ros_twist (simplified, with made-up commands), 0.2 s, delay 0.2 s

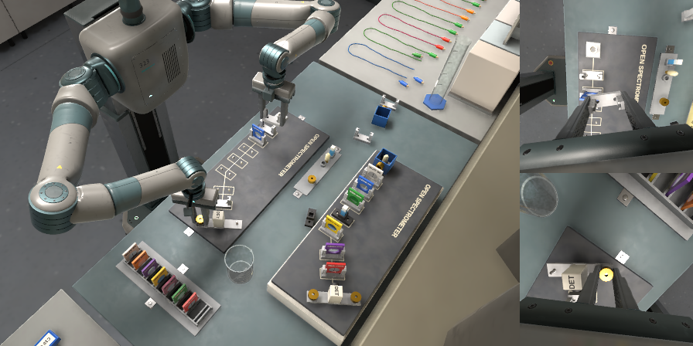R 487 -241 27, 0 0 -100, -89 -46 0, 27. L 462 162 134, 1 0 -100, 98 21 1, 63. Base. Camera 1043 -646 1243, -35 45 -82, 78 62 0

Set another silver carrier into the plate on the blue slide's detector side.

right_twist: {linear: {x: 0.003, y: 0.001, z: -0.001}, angular: {x: -0.01, y: 0.02, z: 0.46}}
right_gripper: {position: 0.021}
left_twist: {linear: {x: -0.068, y: -0.123, z: -0.156}, angular: {x: 0.00, y: 0.02, z: -0.29}}
left_gripper: {position: 0.057}
cmd_vel: {linear: {x: 0.000, y: 0.000}, angular: {z: 0.00}}
